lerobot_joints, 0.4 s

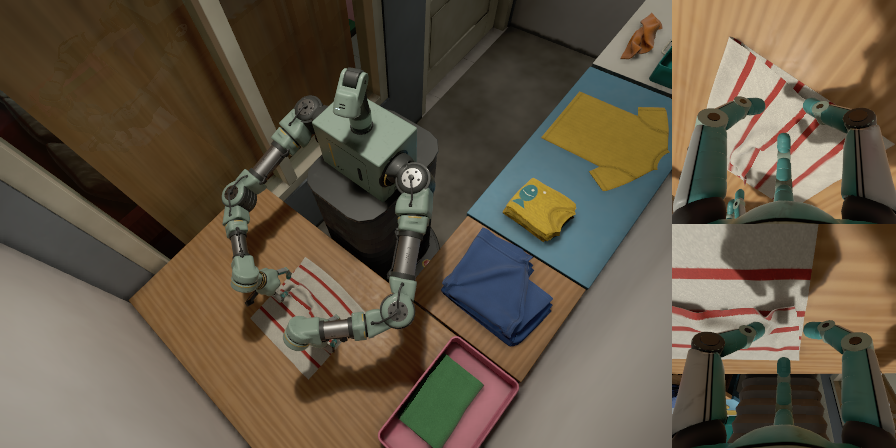R joints 76 8 -83 67 131 -120 -140, 502 -13 850, -30 1 -95, -48 -87 14, 51, tips 0 -33 146, 29 17 146, -29 16 146. L joints 70 34 -72 78 133 -133 -28, 505 234 849, -30 0 -95, 49 86 -15, 50, tips 0 33 147, 28 -16 147, -28 -16 146. Torso joints 355. Base. Camera 558 614 2204, -23 -42 -88, -68 72 -16
{"right_j1.pos": 75.9, "right_j2.pos": 7.8, "right_j3.pos": -83.5, "right_j4.pos": 66.5, "right_j5.pos": 131.0, "right_j6.pos": -120.0, "right_j7.pos": -140.1, "right_grip.pos": 36, "right_thumb_x.pos": 0.0, "right_thumb_y.pos": -33.3, "right_thumb_z.pos": 146.5, "right_index_x.pos": 28.9, "right_index_y.pos": 17.0, "right_index_z.pos": 146.3, "right_middle_x.pos": -28.9, "right_middle_y.pos": 16.5, "right_middle_z.pos": 146.3, "left_j1.pos": 69.6, "left_j2.pos": 33.6, "left_j3.pos": -72.3, "left_j4.pos": 78.0, "left_j5.pos": 132.9, "left_j6.pos": -133.0, "left_j7.pos": -28.5, "left_grip.pos": 35, "left_thumb_x.pos": 0.0, "left_thumb_y.pos": 33.3, "left_thumb_z.pos": 146.5, "left_index_x.pos": 28.4, "left_index_y.pos": -16.4, "left_index_z.pos": 146.6, "left_middle_x.pos": -28.2, "left_middle_y.pos": -16.4, "left_middle_z.pos": 146.2, "t1.pos": 354.8, "forward.pos": 0.0, "left.pos": 0.0, "turn_left.pos": 0.0}

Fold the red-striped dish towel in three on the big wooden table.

{"right_j1.pos": 76.0, "right_j2.pos": 8.5, "right_j3.pos": -83.2, "right_j4.pos": 68.3, "right_j5.pos": 129.8, "right_j6.pos": -119.3, "right_j7.pos": -139.7, "right_grip.pos": 36, "right_thumb_x.pos": 0.0, "right_thumb_y.pos": -33.6, "right_thumb_z.pos": 146.3, "right_index_x.pos": 29.2, "right_index_y.pos": 17.1, "right_index_z.pos": 146.3, "right_middle_x.pos": -29.5, "right_middle_y.pos": 17.0, "right_middle_z.pos": 146.7, "left_j1.pos": 69.3, "left_j2.pos": 34.4, "left_j3.pos": -71.5, "left_j4.pos": 80.0, "left_j5.pos": 131.3, "left_j6.pos": -132.0, "left_j7.pos": -28.4, "left_grip.pos": 35, "left_thumb_x.pos": 0.0, "left_thumb_y.pos": 33.4, "left_thumb_z.pos": 146.1, "left_index_x.pos": 28.4, "left_index_y.pos": -16.3, "left_index_z.pos": 146.7, "left_middle_x.pos": -28.3, "left_middle_y.pos": -16.4, "left_middle_z.pos": 146.1, "t1.pos": 354.8, "forward.pos": 0.1, "left.pos": 0.0, "turn_left.pos": 0.0}
